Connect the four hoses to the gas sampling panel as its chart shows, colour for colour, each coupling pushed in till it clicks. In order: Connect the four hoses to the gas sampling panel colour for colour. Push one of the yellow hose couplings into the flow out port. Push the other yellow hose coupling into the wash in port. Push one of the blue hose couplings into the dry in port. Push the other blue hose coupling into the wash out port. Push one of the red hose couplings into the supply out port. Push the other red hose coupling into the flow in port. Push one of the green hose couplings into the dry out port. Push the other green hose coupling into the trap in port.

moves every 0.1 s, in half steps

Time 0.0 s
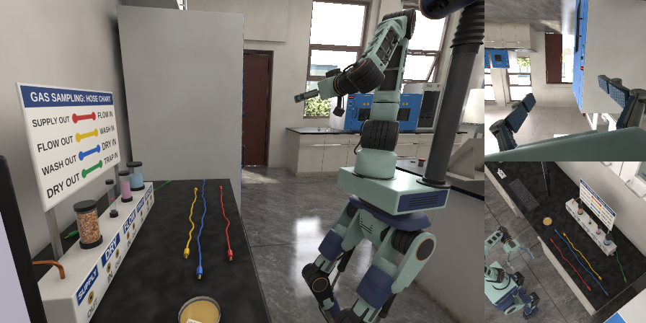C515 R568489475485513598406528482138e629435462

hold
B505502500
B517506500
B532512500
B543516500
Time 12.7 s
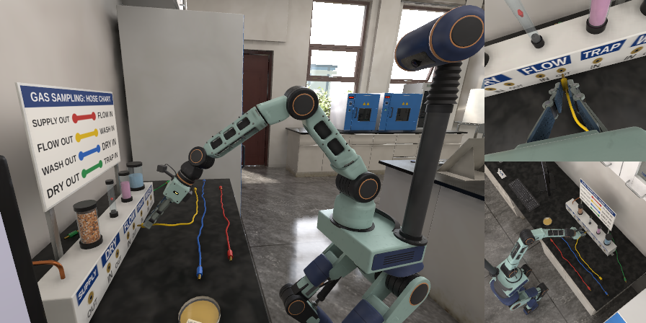C515 R423596426437577492487500599014e542498426

R493500497500502500500
R485500494499504502500
R484502496
R487502499
R487500499
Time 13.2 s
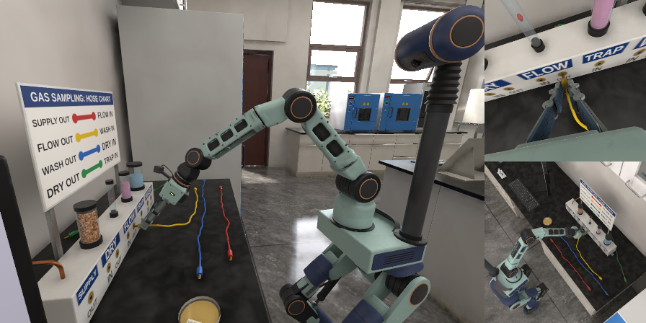C515 R420597425436577493489500599014e540500424

R487498499
hold
hold
R494500500501500503500
hold
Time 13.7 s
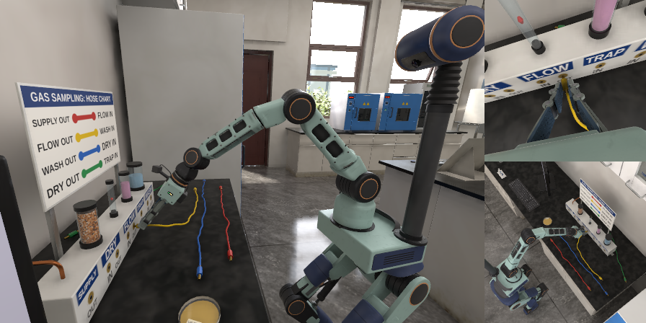C515 R419597425436577493488500599014e540500424

hold
hold
R492498499
R486498498
R483498499500500504500
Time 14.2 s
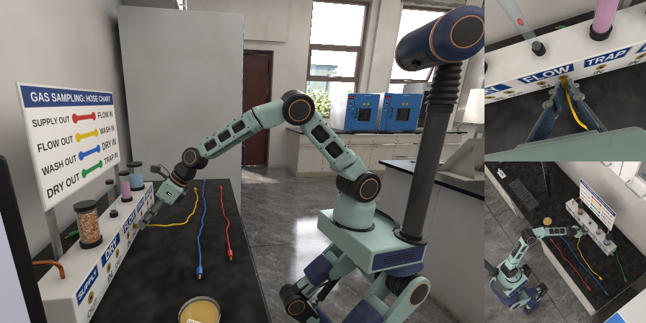C515 R418596425437577493488500599014e539501423

R479498498
R477496499
R477496499500502504500
R481496499501502507500
hold
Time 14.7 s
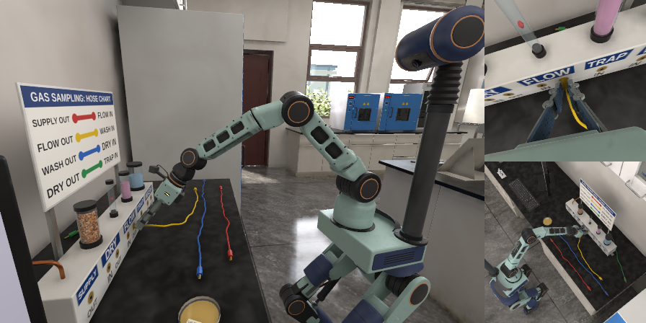C515 R417597425436577493489499599014e538502423

R478496500
hold
R485498500500500504500
R491500501499500502500
R496500500
R500502500500500500500
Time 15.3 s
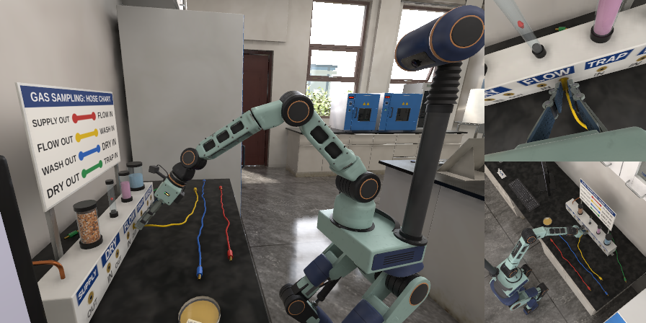C515 R417597425436577493489500599014e538502423

R502502501
hold
hold
R500502500501500498517
hold
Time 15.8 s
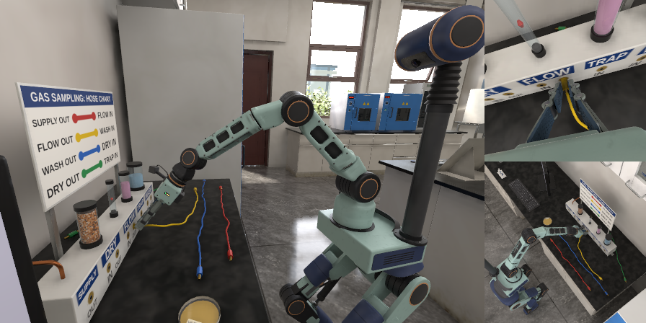C515 R417597425437577493488499599020e538502423

R500500500500500500500
hold
hold
hold
R504488500
R511464500
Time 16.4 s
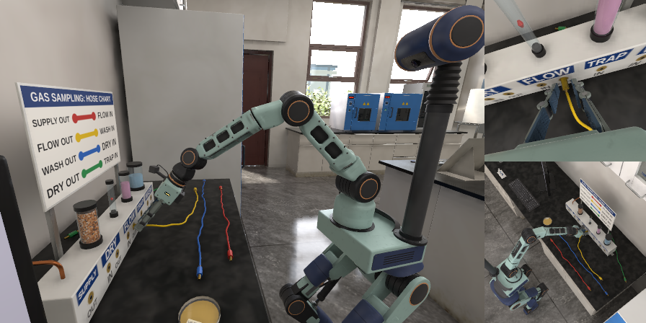C515 R417596425437577493488499599031e539501423

R521442513500504500500e534472486
R530428532500510500500
R531440556500520500500
R525472584500530500500
R521500600500536500500
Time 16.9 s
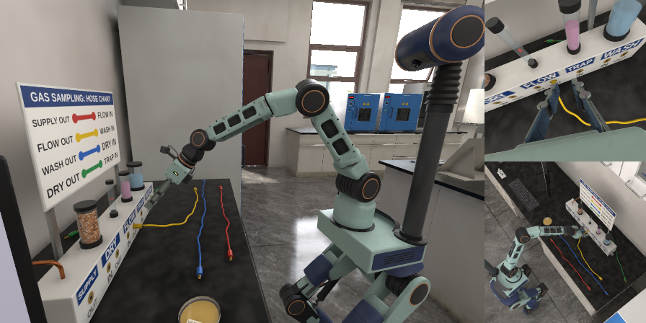C515 R424582437436577502503500600031e548494420

R520506606500538500500
R521506604500538500500
R521506604501538498500
R521506604503540499500
R521506604502538501500
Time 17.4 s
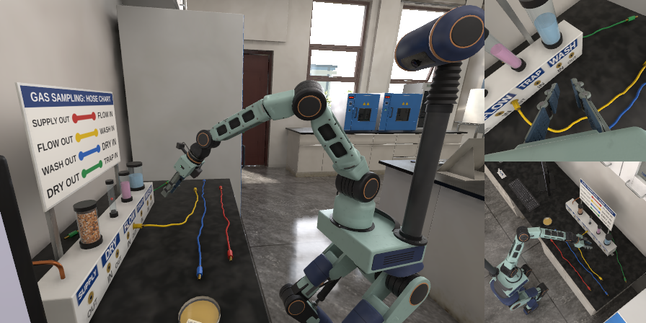C515 R430583466441577524538500592031e546497417

R521508604500538500500
R522506607500540500500
R521506604502538501500e462542486
R521506604502538501500e457546493
R522508603500538500500
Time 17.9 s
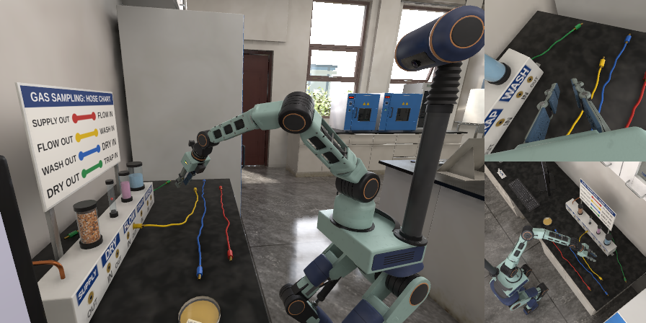C515 R436585495453577544569500573031e536506415

R522506603500538500500
R523510601502538501500
R521518595502538501500
R515534582502538501500
R508552568500538500500
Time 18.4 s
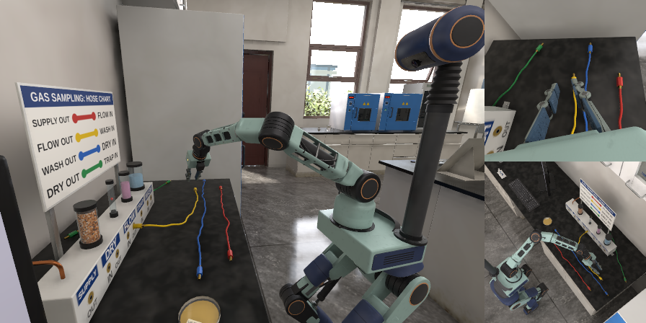C515 R442590522472577557590501543031e524521422

R502558546500532500500
R501554529502524501500
R499538513502514501500
R498518504
hold
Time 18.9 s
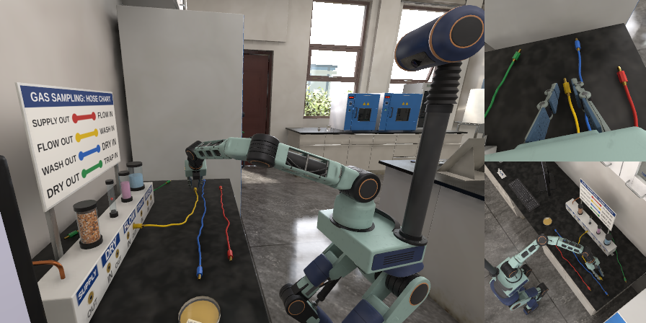C515 R442601529484577562597500524031e516535426

hold
hold
hold
R503506497500498500500
R504514495500494500500
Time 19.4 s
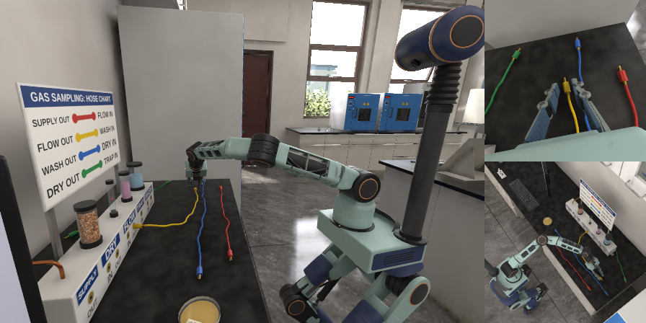C515 R442602528483577562597500526031e517535425

R503516497
R501516498
R500516500
R500514500
hold
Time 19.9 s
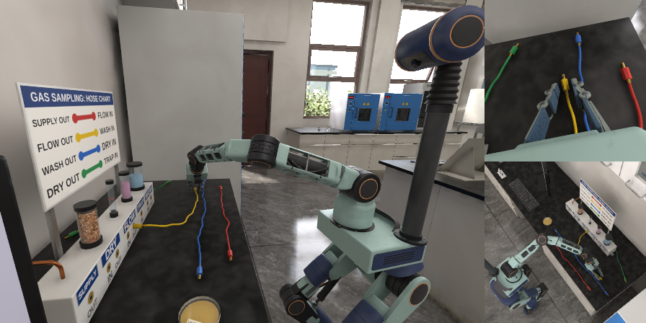C515 R442606528482577562596500527031e517536425

R500504500
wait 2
R500502500498500499493
R500500500498500499490
R500500500500500500490
R500500500500500500479
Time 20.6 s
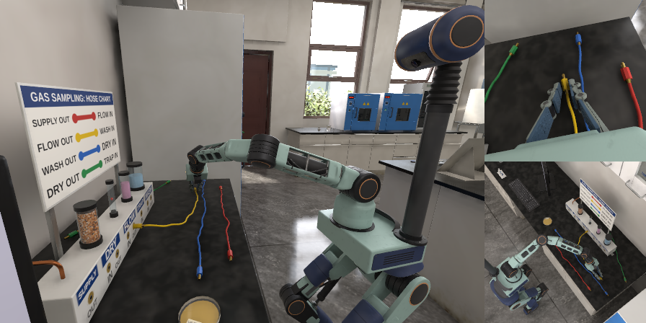C515 R442606528482577562596500528018e517535425

hold
hold
hold
R500496500
R497484497500492500500
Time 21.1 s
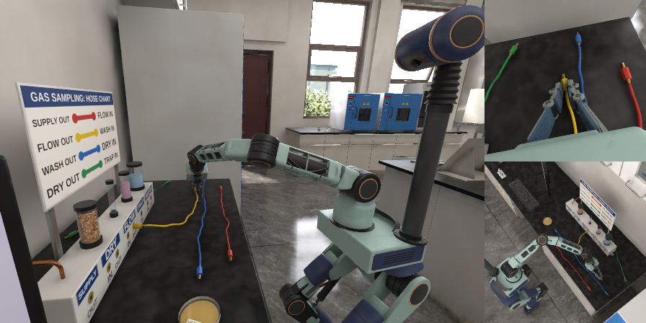C515 R442605528482577561596500528013e517535425

R495468491500484500500
R494454484500476500500e523450492
R490444476500470500500
R488442471500466500500
R487448469500464500500
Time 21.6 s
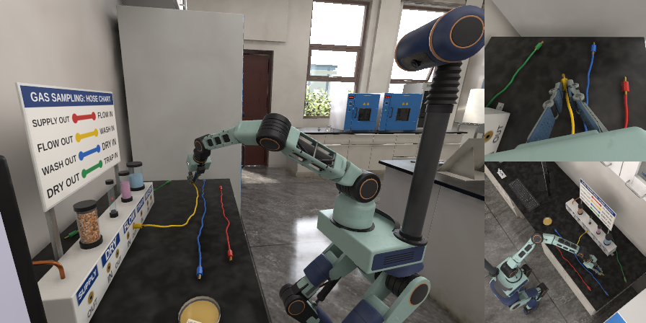C515 R440592522466577554585500553013e524520424

R487458464500464500500
R487464460500466500500
R485470453500466500500
R483478447498464499500
R483486443498464499500
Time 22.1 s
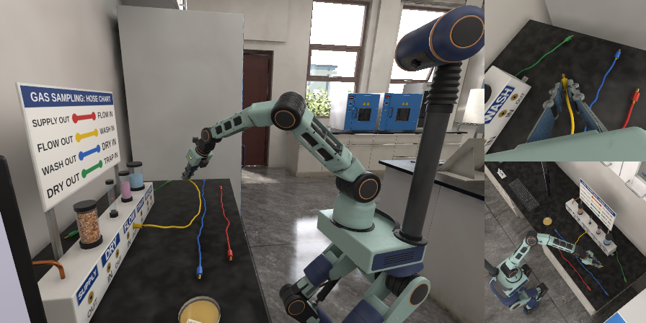C515 R435584509450577540563500578013e535504429

R481492438500464500500
R481498431500464500500
R479502431498466499500
R479504431498466499500
R479506431498464499500
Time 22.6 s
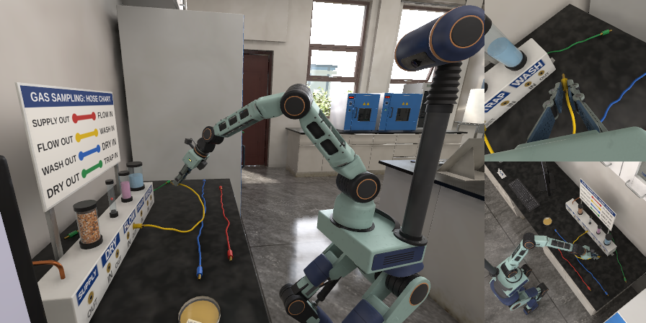C515 R430584490440577522533500594013e542497435

R480510435497464501500
R480514439497464501500
R478522443500464500500e495506533
R476530449500464500500e486516533
R473540461498466499500
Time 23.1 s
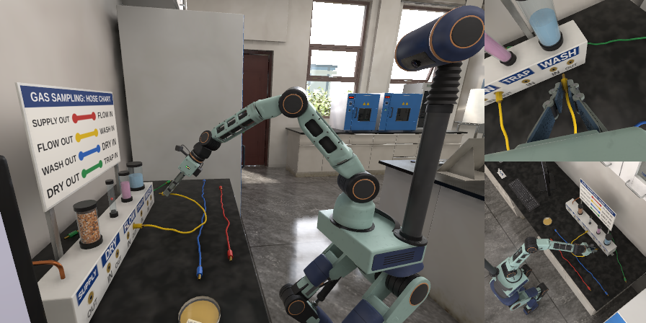C515 R424590475436577500500500600013e542497444

R470544474497470501500
R468536482499480502500
R470522489500490500500
R481508494500496500500
hold
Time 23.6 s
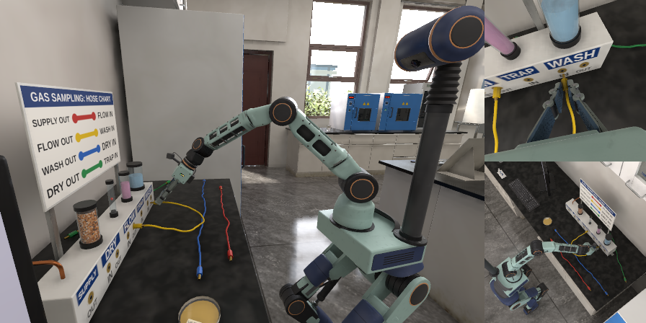C515 R417596471436577491487500599013e535505450

hold
hold
R494502500500498500500
R486502498500496500500
R486502498500496500500
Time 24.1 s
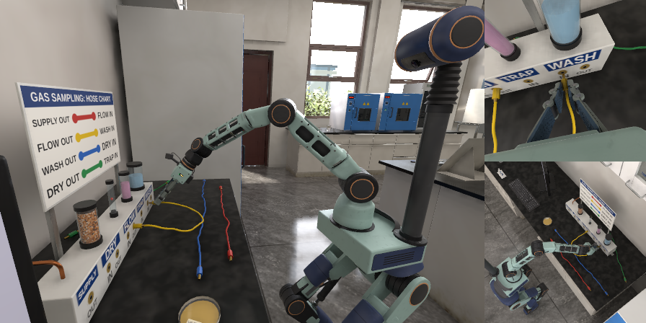C515 R415596471437577490485500599013e534506451

R488500497
R487498499
R487500499
R492500499
hold
hold
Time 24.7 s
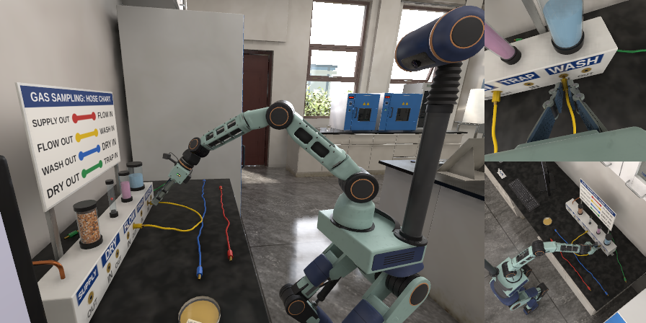C515 R413596471437577490485500599013e533508451

R490500498501500503500
R484498497
R482498497
R483498495498500504500
R481498494
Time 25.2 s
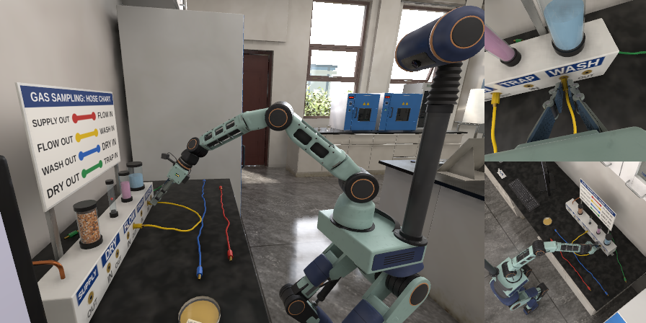C515 R412596471437577490484500599013e532509451

R479496493500500506500
R477496493
R483496493
hold
hold
R489496495498500504500
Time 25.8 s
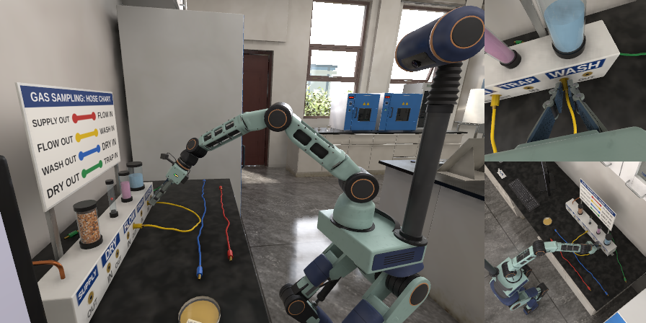C515 R411596470436576490484500599013e531510451

R494498498499500502500
R500498500500500500500
R504500502
hold
hold
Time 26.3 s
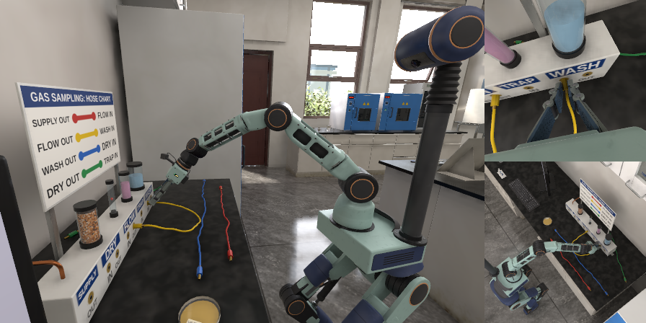C515 R411596470436576490484500599013e532509451

R504500500499500497518
hold
hold
hold
R499500502
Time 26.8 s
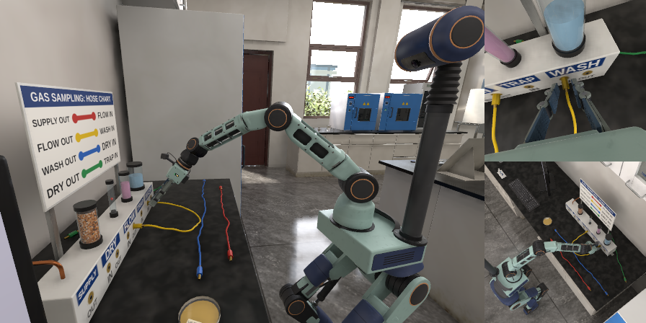C515 R411596471437577490485500599032e532509451

hold
R502496501
R508478501
R515454500
R529434488500494500500
R544430473500486500500
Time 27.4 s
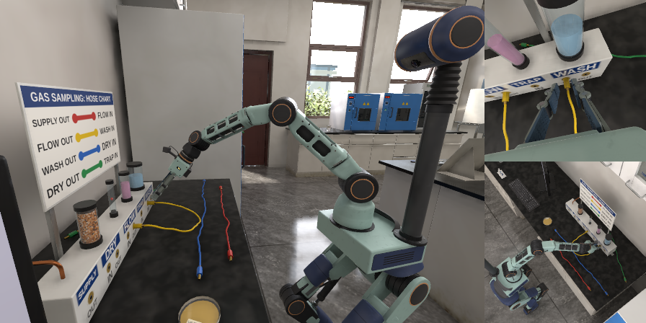C515 R414589470437577490484500599032e536504450

R551454452500476500500
R550488432501466498500
R550504421501462498500
R554506419500462500500e526478500
R553506420498462499500
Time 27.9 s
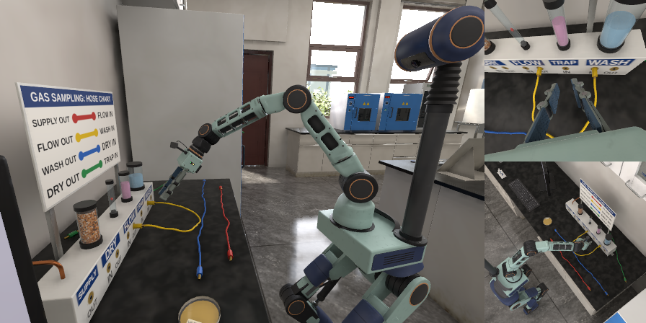C515 R428582454442577474458499591032e547494450

R551506420499462497500
R552506422501462498500
R552506422500464500500
R553506420498462499500
R553506420499462497500
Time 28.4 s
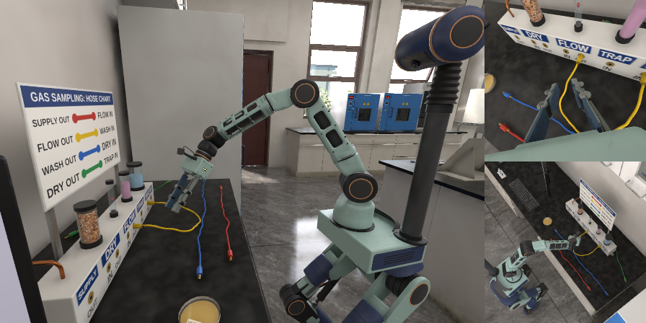C515 R444584430456577454427499568032e552491450

R553506420501462498500
R553506420500462500500
R553506420498462499500
R552506422499462497500
R553506420501462498500
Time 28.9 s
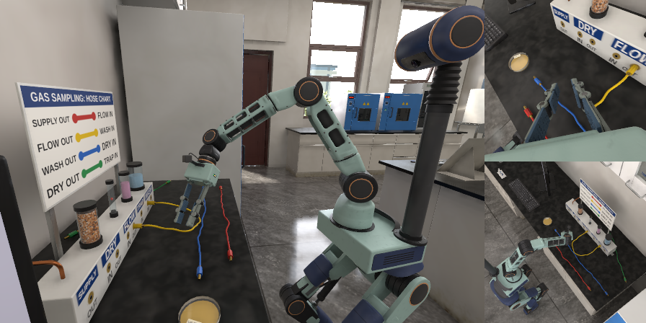C515 R459585409475577441408499538032e553490447

R552510422500464500500
R547516429500462500500
R542528437500462500500
R531544448498464499500
R522556457498466499500
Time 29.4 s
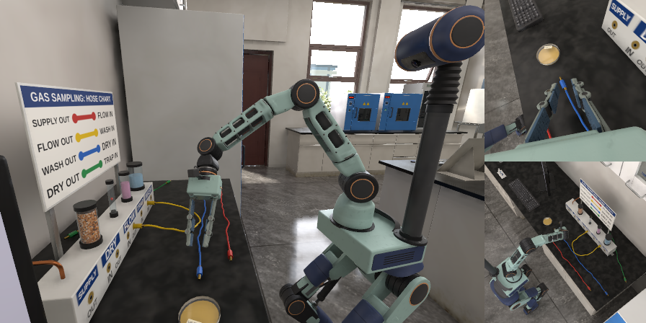C515 R471592390497577437400499504032e547493445

R512552472501472498500e455536489
R504540484500480500500e465528490
R502522494500490500500
R500508500
hold
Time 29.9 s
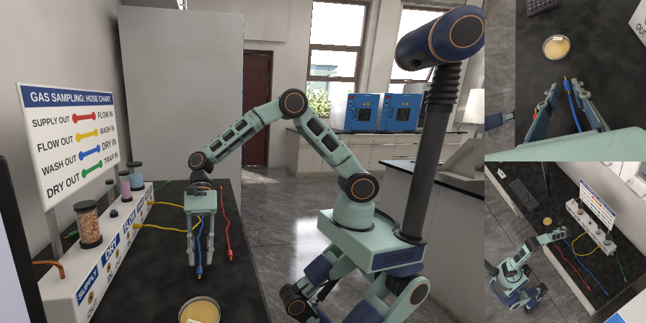C515 R472601386508577437401500488032e539500443

hold
R496508498
R494514498500498500500
R496518498
R498516499
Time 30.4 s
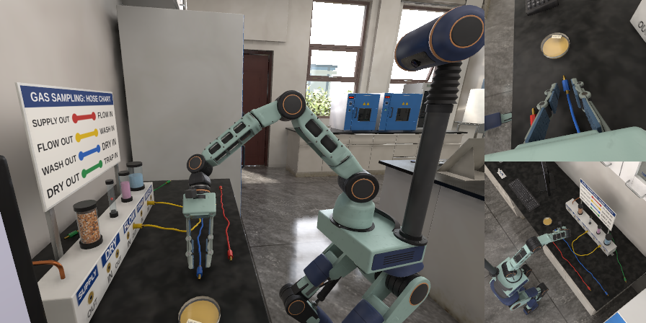C515 R472604386508577437401500487032e537501443

R500514500
R500512500
hold
R500504500
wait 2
R500502500500500500493
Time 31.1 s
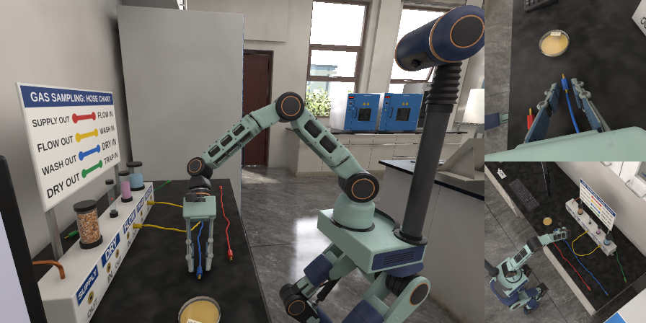C515 R472606386508577437401500487032e537502443

R498500499500500500490
R498500499502500501490
R500500500502500501475
hold
R500500500
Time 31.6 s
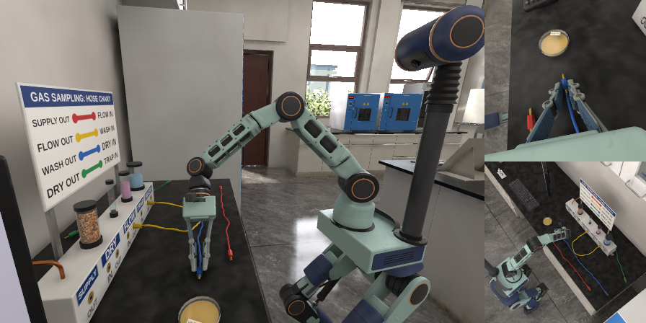C515 R472606386508578438401500487015e537502443

hold
R500498500
R496488498500508500500
R494474500498518499500
R490462498500528500500
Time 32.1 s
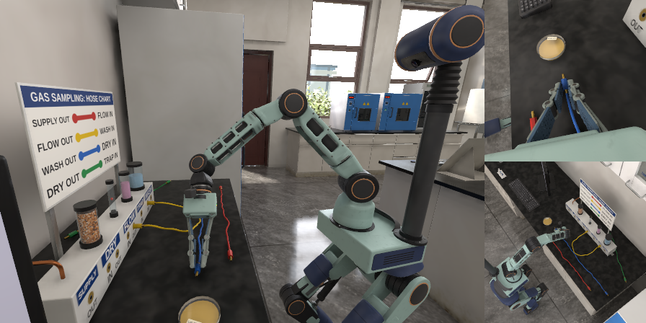C515 R471602386503577437400500496014e539500443

R488454497500536500500
R484450496500538500500
R482454497500538500500
R480460496500538500500
R478462495500538500500
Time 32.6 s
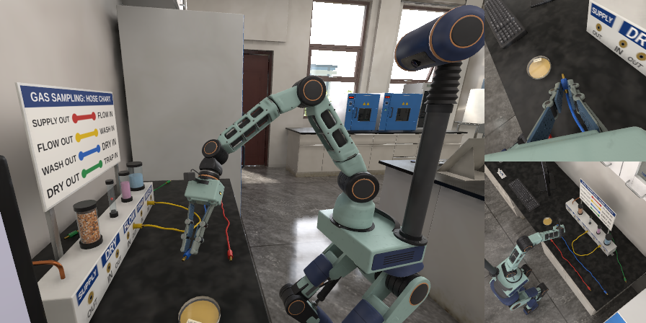C515 R466590384480577440405500532014e551490440

R474466495500538500500
R469472491499538502500
R464478492499538502500
R463484491500538500500
R457490488500538500500
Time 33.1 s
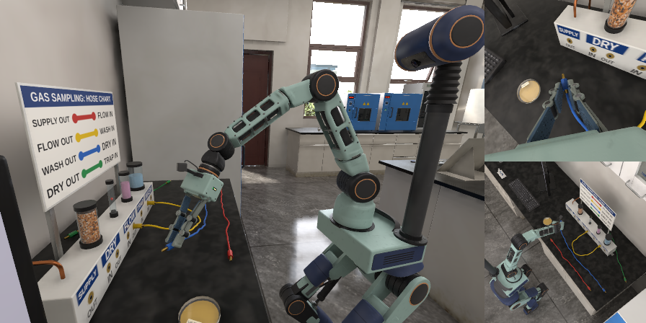C515 R456584382460577451423500564014e558486434

R453498487502538501500
R449504487502540501500
R451508488500538500500
R453514489499538502500
R453518487501540503500
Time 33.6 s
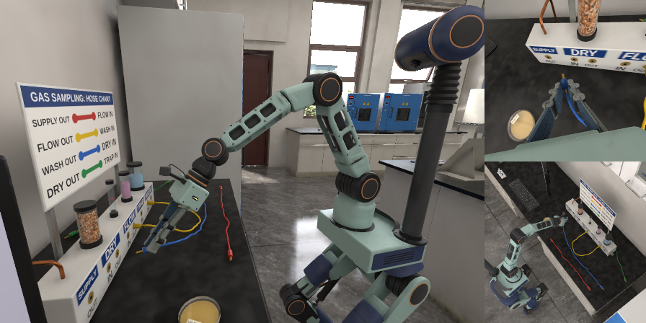C515 R443586379445577468451500587014e556489422

R459524489502538501500
R464530492500538500500
R466538494499538502500
R468538493501536503500
R467530495502526501500
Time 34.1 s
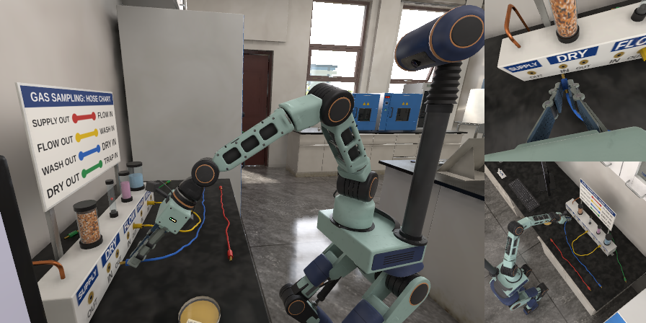C515 R433594377438577489482500598014e554499399

R469520496502514501500
R481510499499506502500
hold
R502500501500500500500
hold
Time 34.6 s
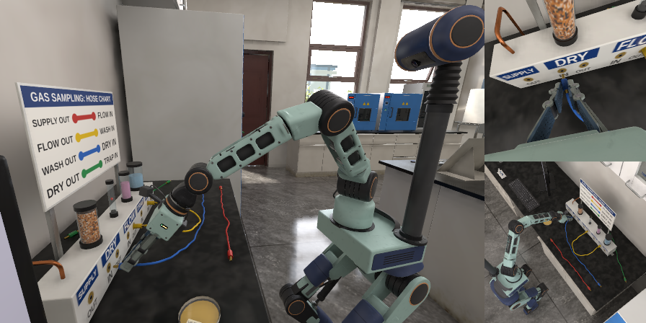C515 R430596376437577492487500599014e552504393

hold
hold
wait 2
R494504498500504500500
R491504496500506500500
R491504496
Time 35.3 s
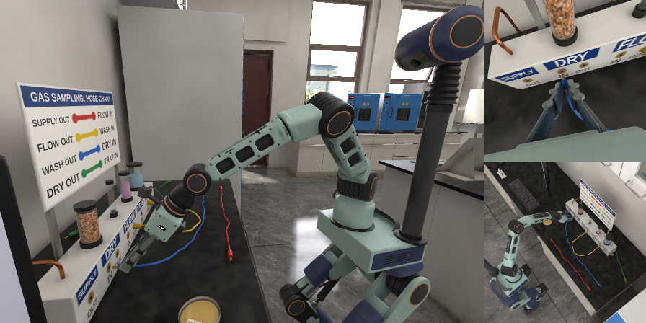C515 R429597376437577493489500599014e551505391

R492500499
R491500501
R491500501
R490500498
R488500497
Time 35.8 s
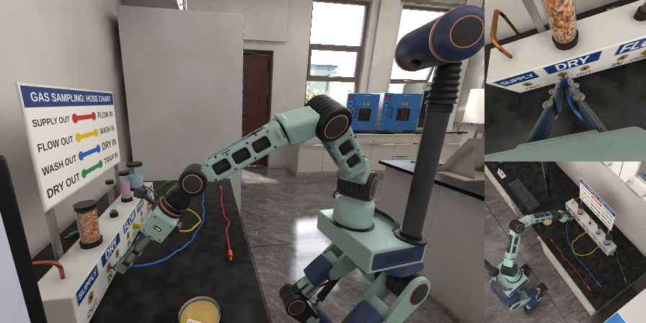C515 R426597376437577493489500599014e550507391

R491500501
hold
hold
R489500500
R483498499499502502500
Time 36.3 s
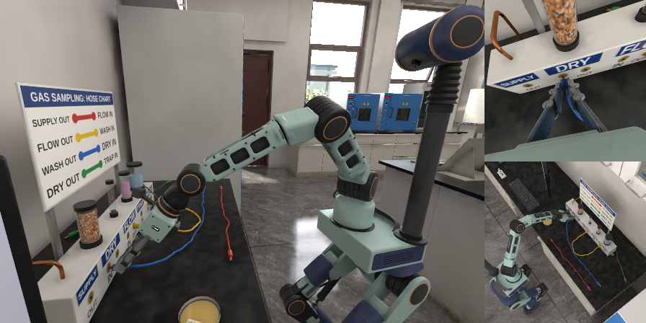C515 R426597376437577493489500599014e549508391

R478498500498502504500
R480498500
R478496501500500506500
R476496501
R478496501
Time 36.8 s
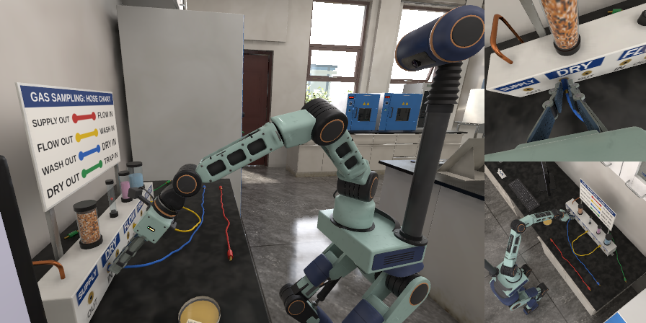C515 R423597375437577493489500599014e547509391

R478494501500500506500
hold
hold
R485496500500502506500
R491498501499502502500
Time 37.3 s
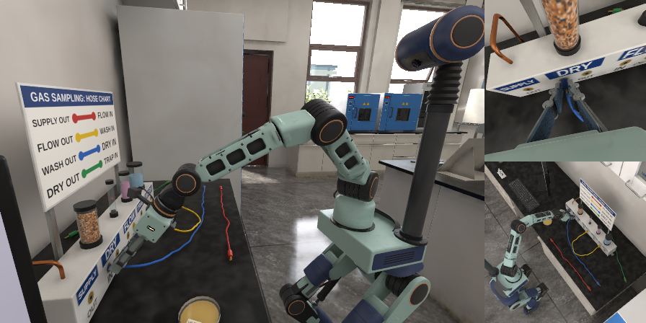C515 R423597375437577493489500599014e547509391

R498500499
R503502499500500500500
R504502500
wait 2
R500500500500500500500
hold
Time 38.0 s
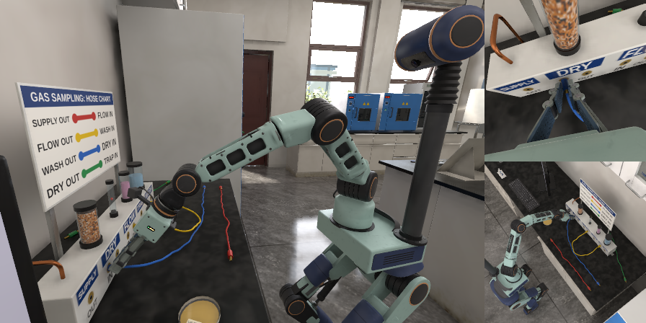C515 R423597375437577493489500599014e548509391

hold
hold
R500500500500500500517
hold
hold
hold
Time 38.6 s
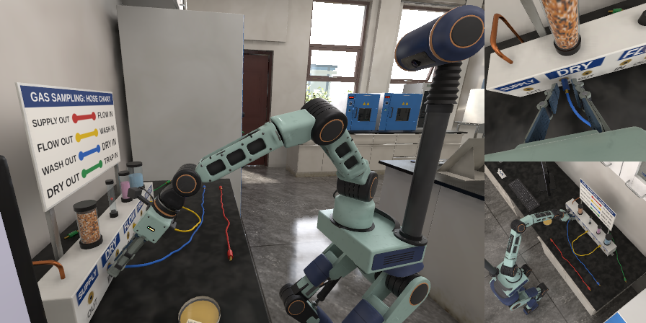C515 R423597375437577493489500599031e548509391

R504490500
R513470501501500498500
R522448509501502498500
R530430528500506500500
R528434551500512500500
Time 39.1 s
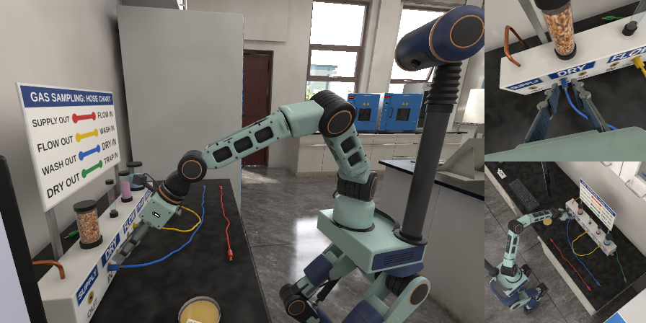C515 R428587378437578495491500600031e554503392

R523462584500522500500
R517494603501526498500
R515504613500528500500
R514504610500528500500
R515504608501528498500
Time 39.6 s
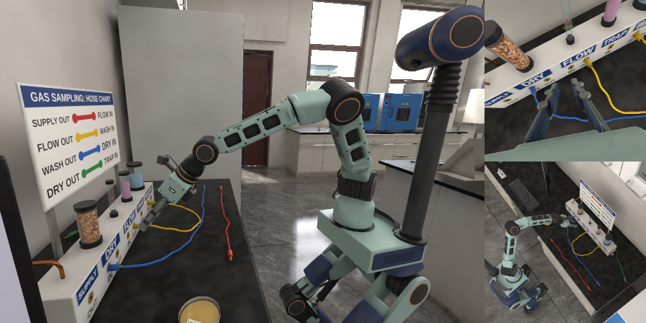C515 R433582405437577508514501599031e559497396

R516504611503530499500
R516504611502530501500
R516506611500528500500e492506499
R515506613500528500500e487508501
R515504608502528501500
